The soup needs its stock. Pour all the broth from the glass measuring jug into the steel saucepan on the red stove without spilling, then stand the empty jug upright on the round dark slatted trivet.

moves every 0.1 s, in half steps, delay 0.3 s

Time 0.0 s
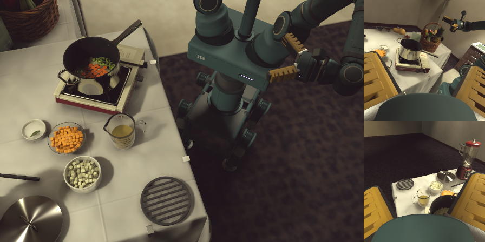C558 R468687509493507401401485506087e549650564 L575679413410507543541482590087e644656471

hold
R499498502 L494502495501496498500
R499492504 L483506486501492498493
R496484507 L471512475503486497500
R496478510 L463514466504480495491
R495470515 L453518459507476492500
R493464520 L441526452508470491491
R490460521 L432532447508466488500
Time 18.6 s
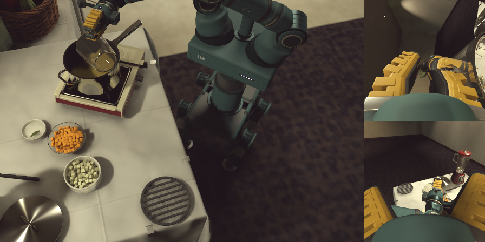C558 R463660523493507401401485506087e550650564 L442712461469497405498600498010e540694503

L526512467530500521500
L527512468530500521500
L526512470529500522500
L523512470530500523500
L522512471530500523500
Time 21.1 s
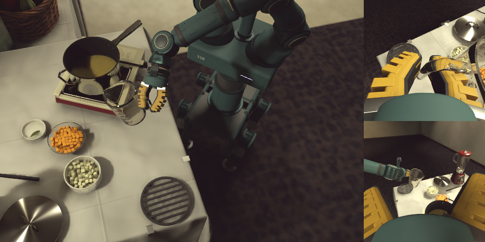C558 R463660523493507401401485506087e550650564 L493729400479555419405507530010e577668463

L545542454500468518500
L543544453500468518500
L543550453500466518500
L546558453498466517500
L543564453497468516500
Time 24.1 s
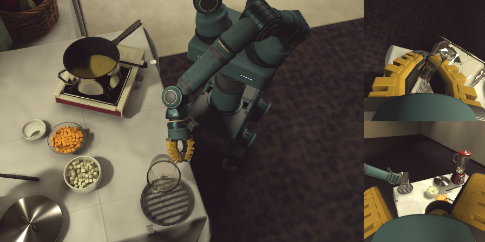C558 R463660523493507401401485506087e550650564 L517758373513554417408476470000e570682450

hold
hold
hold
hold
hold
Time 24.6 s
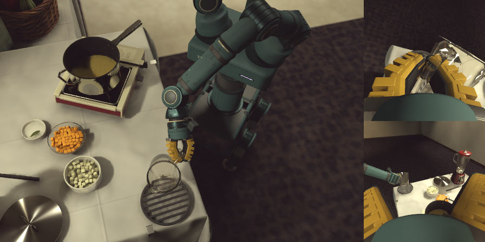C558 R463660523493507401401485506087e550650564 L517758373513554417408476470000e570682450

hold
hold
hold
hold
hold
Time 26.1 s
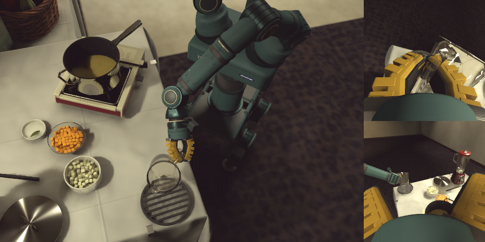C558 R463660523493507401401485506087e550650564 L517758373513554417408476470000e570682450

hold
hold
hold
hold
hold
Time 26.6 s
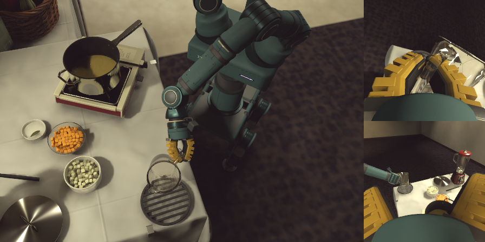C558 R463660523493507401401485506087e550650564 L517758373513554417408476470000e570682450

hold
hold
hold
hold
hold
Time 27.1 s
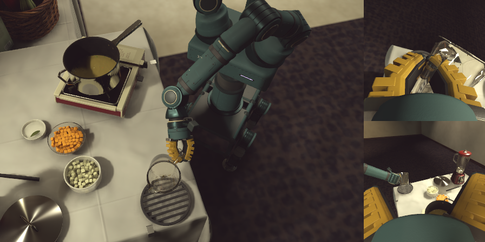C558 R463660523493507401401485506087e550650564 L517758373513554417408476470000e570682450

hold
hold
hold
hold
hold
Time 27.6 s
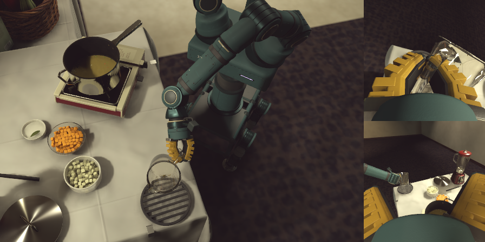C558 R463660523493507401401485506087e550650564 L517758373513554417408476470000e570682450

hold
hold
hold
hold
hold
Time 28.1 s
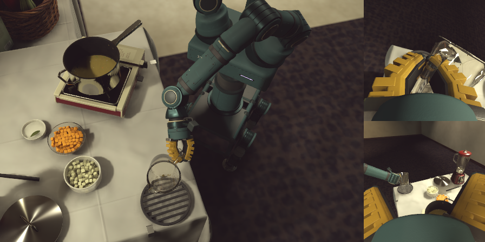C558 R463660523493507401401485506087e550650564 L517758373513554417408476470000e570682450

hold
hold
hold
hold
hold
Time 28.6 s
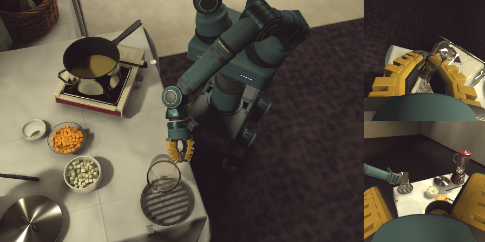C558 R463660523493507401401485506087e550650564 L517758373513554417408476470000e570682450

hold
hold
hold
hold
hold
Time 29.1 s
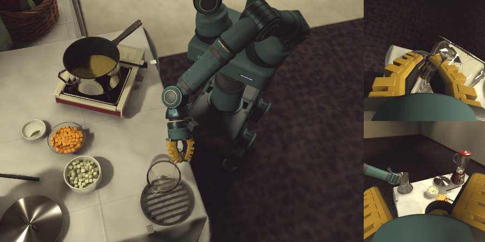C558 R463660523493507401401485506087e550650564 L517758373513554417408476470000e570682450

hold
hold
hold
hold
hold
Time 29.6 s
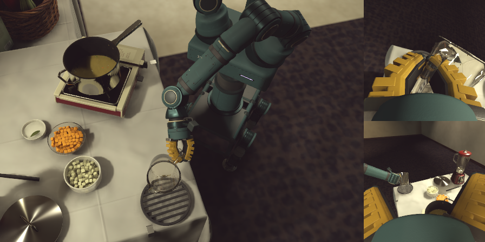C558 R463660523493507401401485506087e550650564 L517758373513554417408476470000e570682450

hold
hold
hold
hold
hold
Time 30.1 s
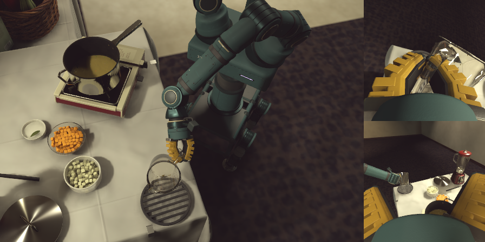C558 R463660523493507401401485506087e550650564 L517758373513554417408476470000e570682450

hold
hold
hold
hold
hold
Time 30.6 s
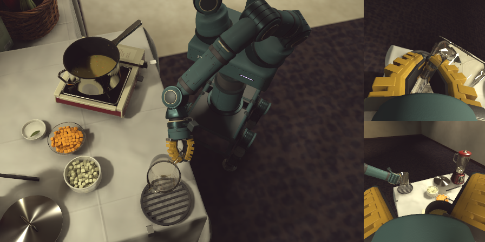C558 R463660523493507401401485506087e550650564 L517758373513554417408476470000e570682450

hold
hold
hold
hold
hold
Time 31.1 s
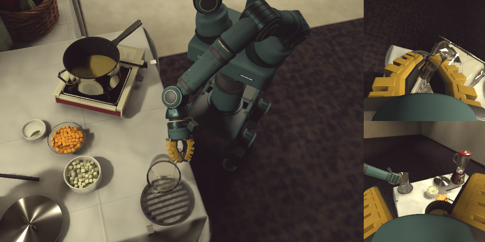C558 R463660523493507401401485506087e550650564 L517758373513554417408476470000e570682450

hold
hold
hold
hold
hold
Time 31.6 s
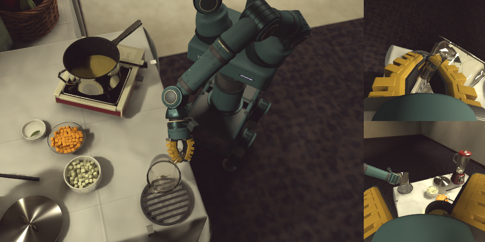C558 R463660523493507401401485506087e550650564 L517758373513554417408476470000e570682450

hold
hold
L502504491
L504514480
L506528463
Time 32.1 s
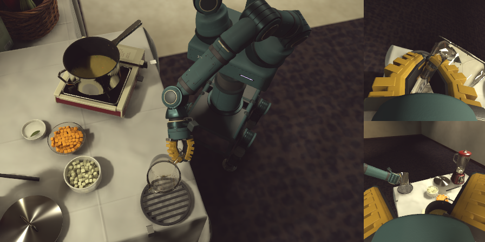C558 R463660523493507401401485506087e550650564 L517758373513554417408476470000e570682450

L506538450
L509546444
L510550443
L509546450
L506538460
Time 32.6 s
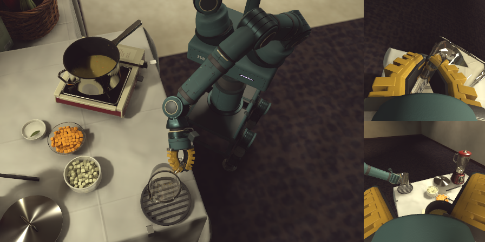C558 R463660523493507401401485506087e550650564 L518764366513554417408476470000e568688445

L504530471
L501524480
L500520487
L502518491
L502512501
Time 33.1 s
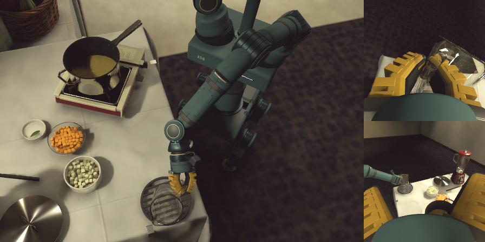C558 R463660523493507401401485506087e550650564 L520776353514554417408476469000e566701438

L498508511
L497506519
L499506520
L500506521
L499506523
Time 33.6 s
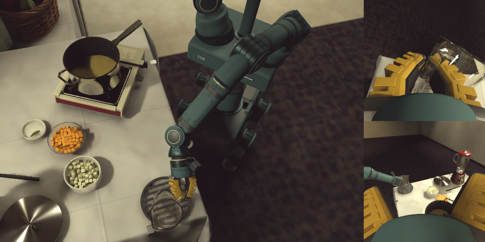C558 R463659523493507401401485506087e550650564 L520780352513554417408475470000e565704437

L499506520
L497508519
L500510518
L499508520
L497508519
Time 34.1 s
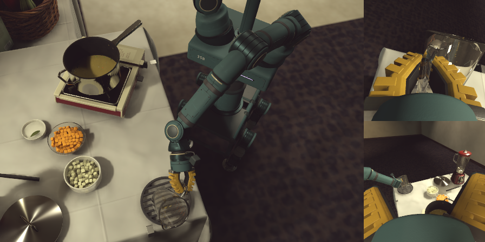C558 R463660523493507401401485506087e550650564 L520782357513554417408475470000e564702439

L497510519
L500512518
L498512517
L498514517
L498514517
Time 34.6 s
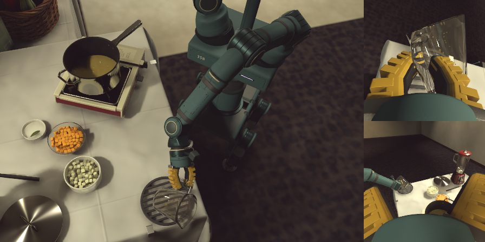C558 R463660523493507401401485506087e550650564 L520784362513554417408475470014e563701441

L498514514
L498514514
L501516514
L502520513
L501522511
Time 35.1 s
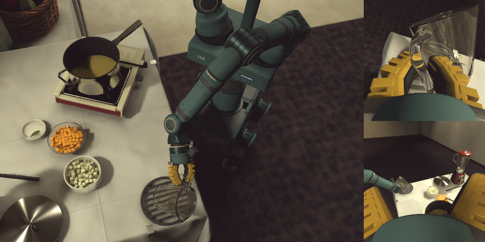C558 R463660523493507401401485506087e550650564 L519788367513553416408474470004e561702442

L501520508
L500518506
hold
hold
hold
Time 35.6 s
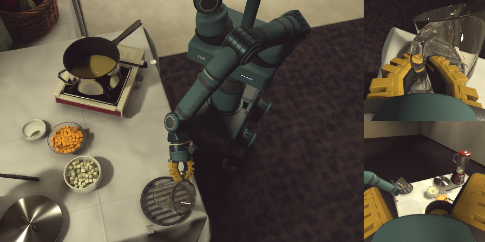C558 R463659523493507401401485506087e550650564 L519790370512552415409473470000e560702443

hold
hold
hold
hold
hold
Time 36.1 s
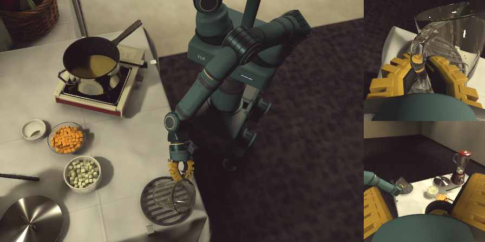C558 R463659523493507401401485506087e550650564 L519790370512552415409473470000e560702443

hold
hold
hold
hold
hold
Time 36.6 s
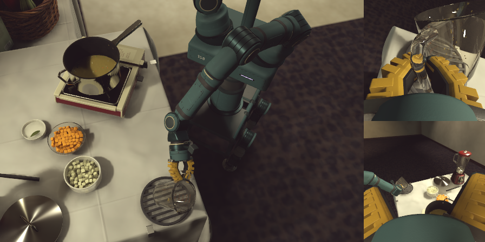C558 R463659523493507401401485506087e550650564 L519790370512552415409473470000e560702443

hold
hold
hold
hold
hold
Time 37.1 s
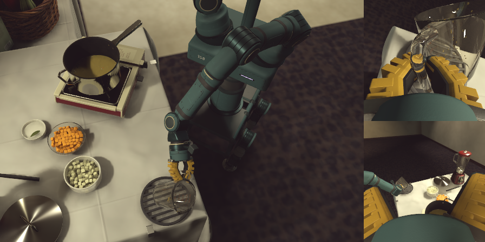C558 R463659523493507401401485506087e550650564 L519790370512552415409473470000e560702443

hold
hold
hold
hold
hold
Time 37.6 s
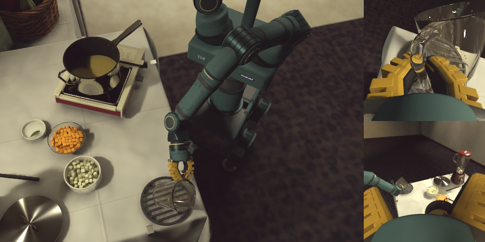C558 R463659523493507401401485506087e550650564 L519791370512552415409473470000e560702443

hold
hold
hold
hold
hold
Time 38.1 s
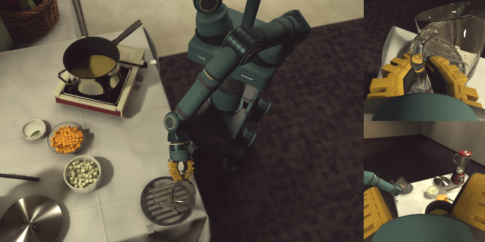C558 R463659523493507401401485506087e550650564 L519791370512552415409473470000e560702443

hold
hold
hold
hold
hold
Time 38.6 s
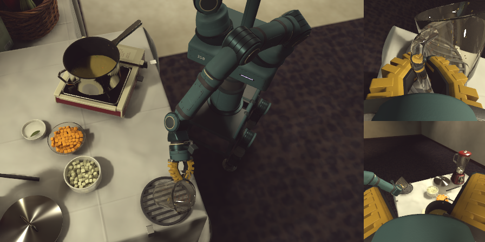C558 R463659523493507401401485506087e550650564 L519791370512552415409473470000e560702443

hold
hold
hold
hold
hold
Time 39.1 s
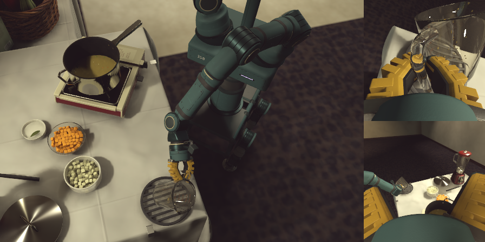C558 R463659523493507401401485506087e550650564 L519791370512552415409473470000e560702443

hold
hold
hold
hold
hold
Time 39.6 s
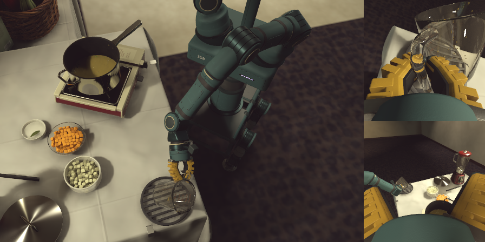C558 R463659523493507401401485506087e550650564 L519791370512552415409473470000e560702443

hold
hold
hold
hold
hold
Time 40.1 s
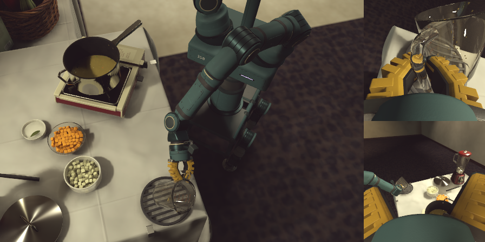C558 R463659523493507401401485506087e550650564 L519791370512552415409473470000e560702443

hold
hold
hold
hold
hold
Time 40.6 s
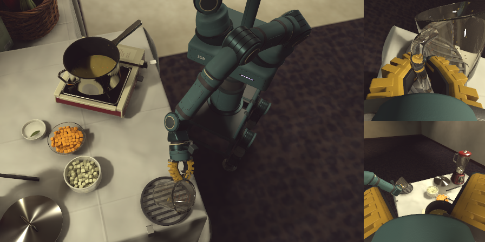C558 R463659523493507401401485506087e550650564 L519791370512552415409473470000e560702443

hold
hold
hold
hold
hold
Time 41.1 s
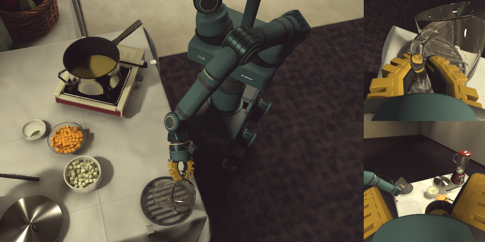C558 R463659523493507401401485506087e550650564 L519791370512552415409473470000e560702443

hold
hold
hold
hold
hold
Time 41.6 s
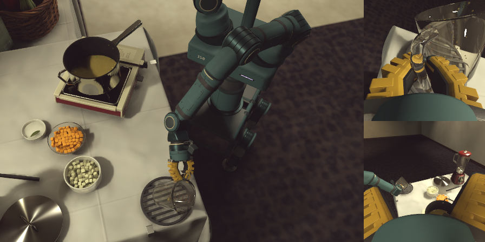C558 R463659523493507401401485506087e550650564 L519791370512552416409473470000e560702443

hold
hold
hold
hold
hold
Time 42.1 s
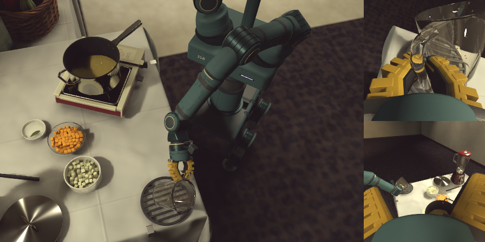C558 R463659523493507401401485506087e550650564 L519791370512552416409473470000e560702443

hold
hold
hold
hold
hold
